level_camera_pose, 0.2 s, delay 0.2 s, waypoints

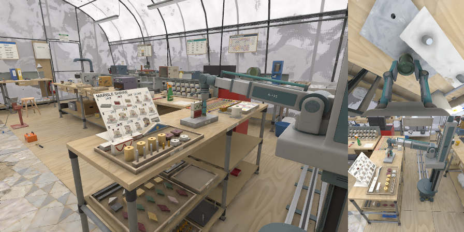R 219 331 1336, 0 100 0, 1 0 100, 37. Base. Camera 1294, 0 27 96, 100 0 0
R555583584500600500501500600037 B500500500

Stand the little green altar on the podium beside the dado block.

R555583584500600500501500600029 B500499500
